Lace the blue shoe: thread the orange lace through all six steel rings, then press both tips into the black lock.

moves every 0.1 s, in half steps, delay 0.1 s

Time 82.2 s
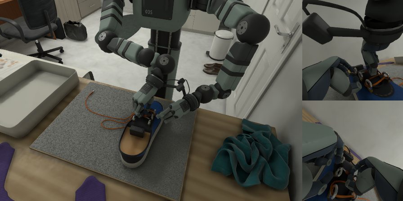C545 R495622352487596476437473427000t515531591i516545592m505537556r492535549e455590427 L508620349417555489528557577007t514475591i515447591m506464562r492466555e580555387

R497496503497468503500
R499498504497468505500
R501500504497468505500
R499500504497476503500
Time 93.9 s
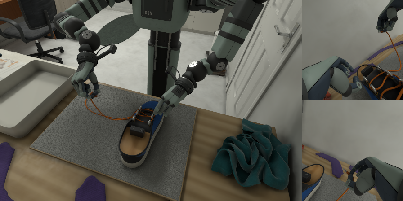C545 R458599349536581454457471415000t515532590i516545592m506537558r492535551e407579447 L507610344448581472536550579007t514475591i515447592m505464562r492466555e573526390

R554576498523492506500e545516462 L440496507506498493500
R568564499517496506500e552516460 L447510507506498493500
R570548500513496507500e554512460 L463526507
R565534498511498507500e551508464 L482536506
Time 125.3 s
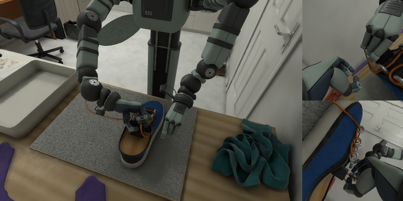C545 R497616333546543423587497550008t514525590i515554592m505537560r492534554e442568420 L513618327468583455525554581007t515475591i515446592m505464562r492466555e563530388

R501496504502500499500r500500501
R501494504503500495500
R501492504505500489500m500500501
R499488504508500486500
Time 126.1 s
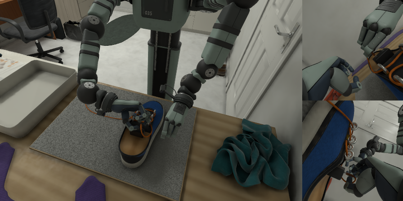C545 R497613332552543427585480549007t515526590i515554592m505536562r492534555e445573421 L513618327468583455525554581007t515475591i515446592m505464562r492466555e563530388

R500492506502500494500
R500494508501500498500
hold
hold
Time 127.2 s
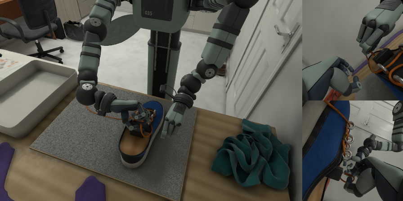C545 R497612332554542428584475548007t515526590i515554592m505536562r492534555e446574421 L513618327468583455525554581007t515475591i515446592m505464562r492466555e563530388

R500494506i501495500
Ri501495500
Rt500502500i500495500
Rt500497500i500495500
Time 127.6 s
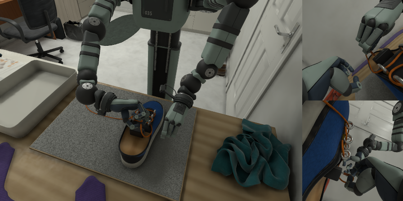C545 R497612333554542428584475548001t515529591i516549592m505536562r492534555e445574421 L513618327468583455525554581007t515475591i515446592m505464562r492466555e563530388

Rt500497500i500495499
Rt500502499i500497498m500500499
Rt500505498i500497498m500500497r500500498
Ri500498499
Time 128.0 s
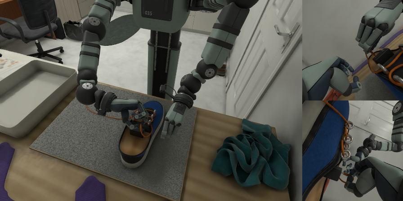C545 R497612333554542428584475548000t515527590i516544592m505536562r492534555e446574421 L513618327468583455525554581007t515475591i515446592m505464562r492466555e563530388

Rm500500497r500500497
Rm500500497
Rt501507497i501495497r500500498
hold
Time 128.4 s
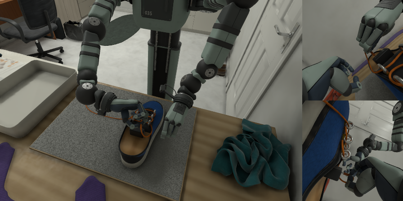C545 R497612333554542428584475548000t514529590i516544591m505537559r492534552e446574421 L513618327468583455525554581007t515475591i515446592m505464562r492466555e563530388

Rt501508497i501494497
Rt501509496i501493496m500500501
R500498506
R500508506t502510495i502491494m500501500r500501499
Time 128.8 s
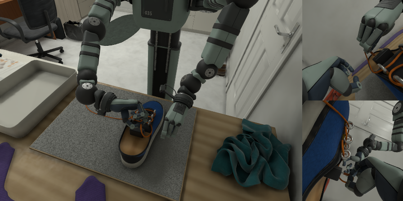C545 R497612333554542428584475548000t514530590i516544592m505536558r492534551e445574421 L513618327468583455525554581007t515475591i515446592m505464562r492466555e563530388

R500520506t502511495m500501498
R502528507r500501498
R502532507t503511495i502489493
R502524509t504512494
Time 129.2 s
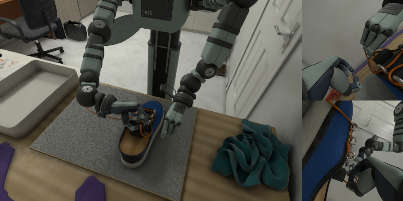C545 R497615332554542427584475549000t512531590i516544592m505537556r492535550e450577421 L513617327468583455525554580007t515475591i515446592m505464562r492466555e563530388

Ri502489493
Rt506513493i502489492r500500501
R500506508i502488492
Ri502488491
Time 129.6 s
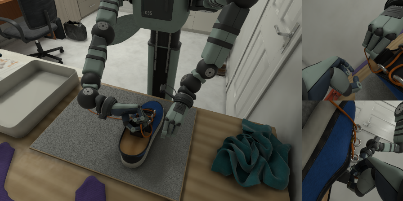C545 R497616332555542427584475549000t510531590i516543591m505537556r492535549e454578421 L513618327468583455525554580007t515475591i515446592m505464562r492466555e563530388

Rt506514492i502487491
Ri503487491
R500502508t507515491i503486490
R500498508
R500496508t507516490i504485489
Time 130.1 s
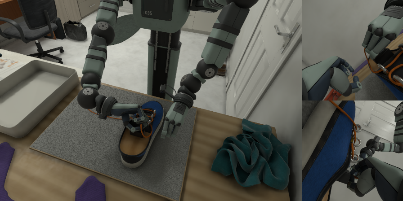C545 R497617332554542427584475548000t510531590i516543591m505537556r492535550e453578421 L513618327468583455525554580007t515475591i515446592m505464562r492466555e563530388

hold
Rt507518489i504485488r500500499
hold
Rt505514492i503487491
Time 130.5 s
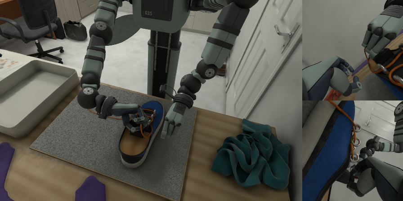C545 R497616332554542428584475548000t510531590i516543591m505537556r492535550e452578421 L513618327468583455525554581007t515475591i515446592m505464562r492466555e563530388

Rt502505497i501495497r500500501
Rt500499500i500501500r500500501
hold
Rt501499500i500501500
Rt501499500i500501500
Rt500497500i499503500
Rt501492500i498510500m500500502r500499501
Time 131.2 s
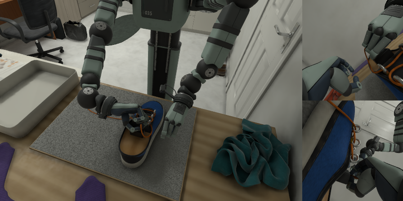C545 R497616333554542428584475548000t510529590i516544592m505537556r492535550e452578422 L513618327468583455525554581007t515475591i515446592m505464562r492466555e563530388

R500496506t503491501r500499503
Rt503496500i499506500r500499504
Rt503501500m500500502
Rt502503500m500499504r500500502
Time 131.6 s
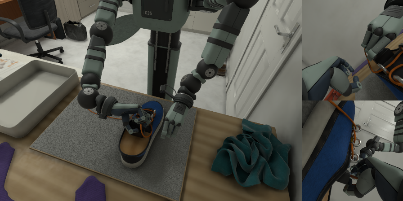C545 R498617332555542428584475548011t513522590i515554592m505537558r492534553e452578421 L513618327468583455525554581007t515475591i515446592m505464562r492466555e563530388

Rt501503500
Rt501502500m500500502r500500501
Rm500500502
R498492508
R498486508
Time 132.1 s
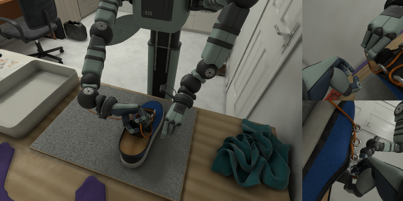C545 R497616332554542428584475548007t514526590i515554592m505537561r492534555e452578421 L513618327468583455525554581007t515475591i515446592m505464562r492466555e563530388

R498480506
R500478506
R500476506
R500476506
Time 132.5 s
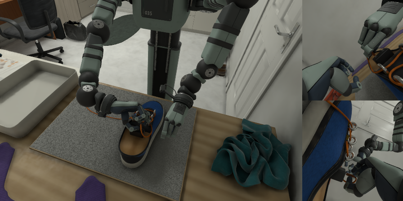C545 R497613332554542428584475548007t515526590i515554592m505536562r492534555e449576421 L513618327468583455525554581007t515475591i515446592m505464562r492466555e563530388

R500482506
hold
R500496508
hold
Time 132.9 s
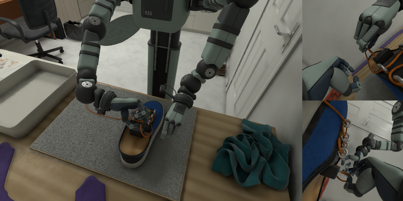C545 R497610332554542428584475548007t515526590i515554592m505536562r492534555e446573421 L513618327468583455525554581007t515475591i515446592m505464562r492466555e563530388

R498496506
hold
R500498506
hold
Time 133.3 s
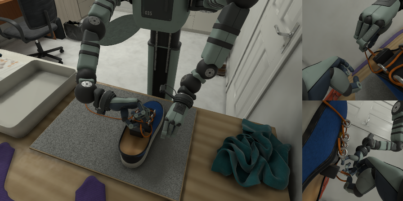C545 R497610332554542428584475548007t515526590i515554592m505536562r492534555e445573421 L513618327468583455525554581007t515475591i515446592m505464562r492466555e563530388

hold
R500498506t500502500i500496500
Rt500504500i501495500
R501498504i501495500
Ri501495500
Rt500502500i500495500
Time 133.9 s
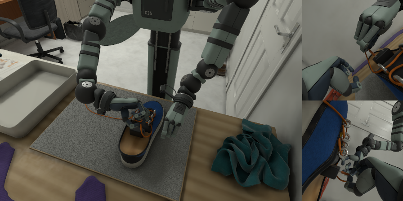C545 R497610332554542428584475548002t515529590i515549592m505536562r492534555e446573421 L513618327468583455525554581007t515475591i515446592m505464562r492466555e563530388

Rt500502500i500495500
R500496508t500503500i500495499
Rt500504500i501495499
Rt500499500i501495499
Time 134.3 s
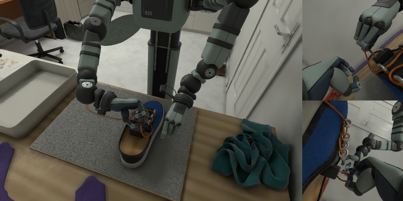C545 R497610332555542428584475548000t515530591i516544592m505536562r492534555e446573421 L513618327468583455525554581007t515475591i515446592m505464562r492466555e563530388

Ri501495498
R500498506t501506497i501495496m500500499
Rt501511495i501493494m500500497r500500497
hold
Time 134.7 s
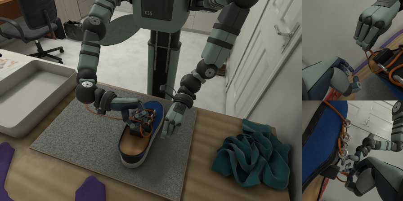C545 R497610332554542428584475548000t514529591i516541592m505536562r492534555e446573421 L513618327468583455525554581007t515475591i515446592m505464562r492466555e563530388

Ri501492495m500500497
Rt501511495i501491494m500500497r500500498
Rt501513493i501489492r500500498
Rm500500497r500500498
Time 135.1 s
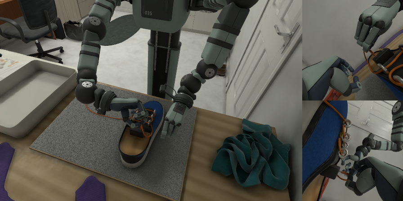C545 R497610332554542428584475548000t515531591i517542592m505536559r492534552e446573421 L513618327468583455525554581007t515475591i515446592m505464562r492466555e563530388

R500504506t502514492i503488491r500500498
R500508506m500500497r500500498
R501514504t502515491i503486490r500500498
R501518504t503517489i504485488m500500498r500501498
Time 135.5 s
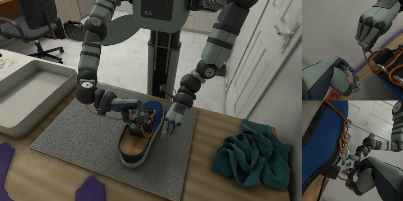C545 R497611332554542427584475548000t514532591i516543592m505536556r492534550e447574421 L513617327468583455525554580007t515475591i515446592m505464562r492466555e563530388

R503522505t503519487i504483486m500501498
R501522504i504482486
R501520504t505517489i504484488r500501499
Rm500500501r500501500
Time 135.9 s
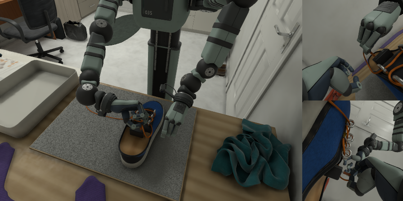C545 R498612332555541427584475549000t511533590i516543591m505537553r492535548e453576421 L513617328468583455525554580007t515475591i515446592m505464562r492466555e563530388

Rt506517489i504483487
Rt507518489
hold
Rt507519488i504482486
hold
R500506506t507520487i505481485
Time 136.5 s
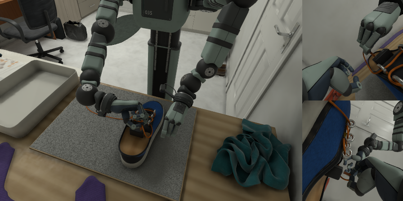C545 R498612332555542427584475549000t511533589i516543591m505537554r492536548e454576421 L513617328468583455525554580007t515475591i515446592m505464562r492466555e563530388

R499498510e476502504
R497498510t507521485i505480483m500500499e485502502
R498498508r500500499e496502501
Rt507521484i505480482e502504501
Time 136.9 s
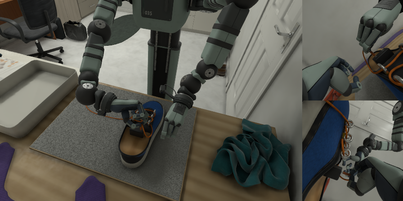C545 R497612332555542428584475548000t511533590i516542591m505537554r492536548e450576421 L513618327468583455525554581007t515475591i515446592m505464562r492466555e563530388

Rm500501499
hold
R500500506t508523482i506479480
R500504506t508524481i506478479
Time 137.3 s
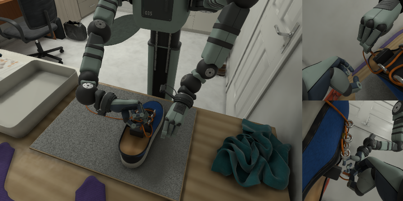C545 R498612332555542428584475548000t511533590i516542591m505538552r492536547e450576421 L513618327468583455525554581007t515475591i515446592m505464562r492466555e563530388

R500510506
R501514504i506477478m500500501
R501518504t508525480
R501520504t509525479i507477477
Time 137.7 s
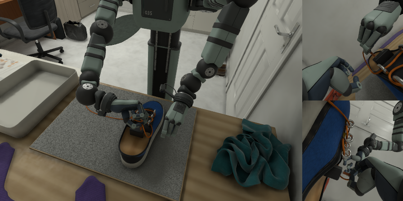C545 R498612332555541427584475549000t511534590i516543591m506538553r492536547e452577421 L513617328468583455525554580007t515475591i515446592m505464562r492466555e563530388

R501522504i507476476
R501522502t509525479
R503522503m500500499
R503520503
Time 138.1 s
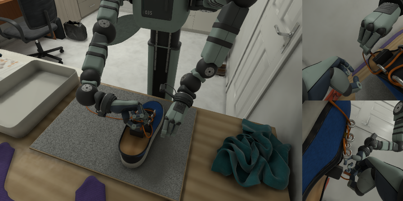C545 R498612332555541427584475549000t511534589i516543591m506538553r492536547e455576421 L513617328468583454525554580007t515475591i515446592m505464562r492466555e563530388

R503520503
hold
R503520503
hold
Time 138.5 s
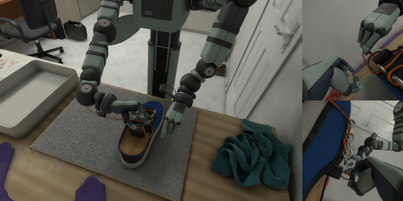C545 R498612331555541427584475549000t511535589i516544591m506538552r492536547e456576420 L513617328468583455525554580007t515475591i515446592m505464562r492466555e563530388

hold
R503508505e460496504
R499498510e432490507
R499498510i507476477
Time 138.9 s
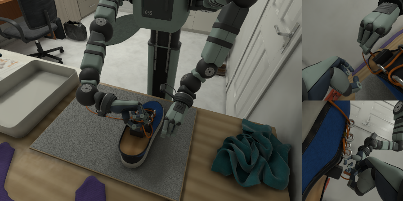C545 R498612332554542428584475548000t511534589i516543591m506538552r492536547e453575420 L513617327468583455525554580007t515475591i515446592m505464562r492466555e563530388

R500498508
hold
hold
hold
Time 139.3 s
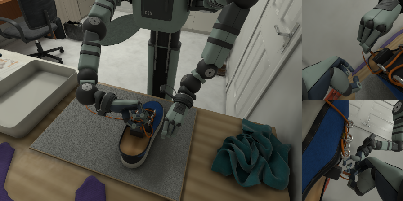C545 R498612332554542428584475548000t511535589i516543591m506538552r492536547e446573421 L513618327468583455525554581007t515475591i515446592m505464562r492466555e563530388

R500506506
R498510508
R498516508
R498520508
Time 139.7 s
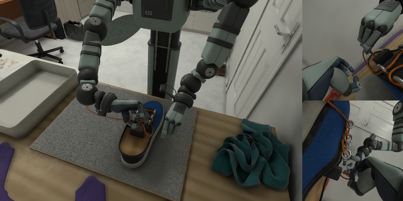C545 R498612332555542427584475549000t511535589i516543591m506538552r492536547e447574421 L513617327468583455525554580007t515475591i515446592m505464562r492466555e563530388

R498522508
R498524508
R498526508
R498522506
